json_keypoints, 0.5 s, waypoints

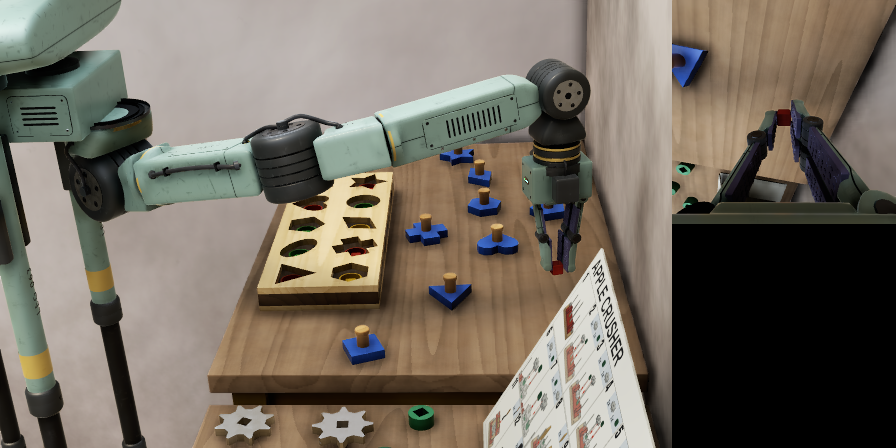R 883 -60 80, 0 0 -100, 96 29 0, 16. Base. Camera 830 -1421 751, -17 90 -41, 99 15 -8
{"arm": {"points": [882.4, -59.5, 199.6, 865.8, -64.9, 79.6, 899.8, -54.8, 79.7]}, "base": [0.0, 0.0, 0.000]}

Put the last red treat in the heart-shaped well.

{"arm": {"points": [724.3, 53.9, 216.7, 709.4, 50.4, 96.6, 740.5, 56.9, 96.8]}, "base": [-0.2, -0.1, 0.000]}
